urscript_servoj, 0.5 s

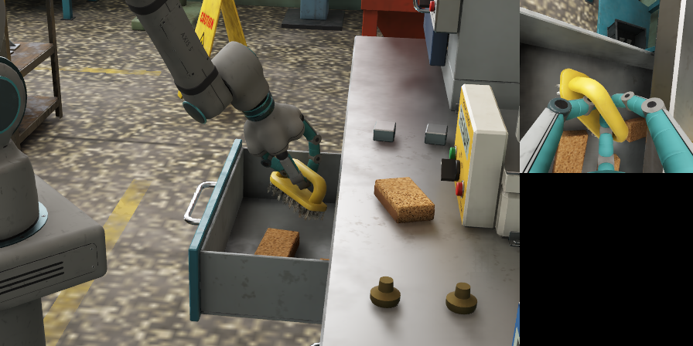R joints -15 8 63 76 -81 12 158, 689 112 758, 55 -6 -83, 33 -90 28, 15, tips 0 -17 178, 16 9 178, -15 8 178. Camera -320 -1046 1444, 56 72 -41, 79 -61 1
servoj([-0.2647, 0.1327, 1.1020, 1.3213, -1.4127, 0.2037, 2.7572])
rq_move(234)
set_thumb([0.000, -0.017, 0.178])
set_index([0.016, 0.009, 0.178])
set_middle([-0.015, 0.008, 0.178])

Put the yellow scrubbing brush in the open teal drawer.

servoj([-0.2513, 0.1830, 1.3030, 1.0618, -1.4184, 0.1919, 2.7523])
rq_move(231)
set_thumb([0.000, -0.018, 0.178])
set_middle([-0.016, 0.010, 0.179])
